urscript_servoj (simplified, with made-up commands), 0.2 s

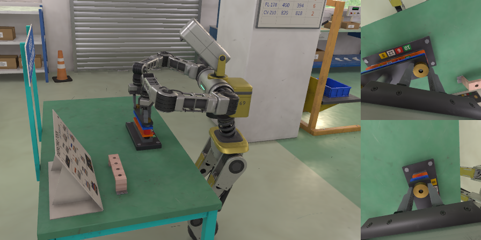R joints 99 48 -94 109 -83 91 142, 419 -192 149, 0 0 -100, -99 -14 0, 36. L joints 97 16 -91 100 -83 90 -118, 388 2 149, -1 0 -100, 37 93 0, 36. Torso joints 415. Base. Camera 535 1621 861, -18 -90 -40, -98 17 6
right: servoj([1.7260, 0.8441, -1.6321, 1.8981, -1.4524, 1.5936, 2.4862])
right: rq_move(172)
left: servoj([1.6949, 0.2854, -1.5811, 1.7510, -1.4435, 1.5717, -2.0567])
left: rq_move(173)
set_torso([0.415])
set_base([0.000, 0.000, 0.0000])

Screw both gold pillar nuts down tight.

right: servoj([1.7260, 0.8433, -1.6326, 1.8965, -1.4522, 1.5923, 2.5026])
right: rq_move(147)
left: servoj([1.6948, 0.2875, -1.5805, 1.7541, -1.4438, 1.5731, -2.0730])
left: rq_move(147)
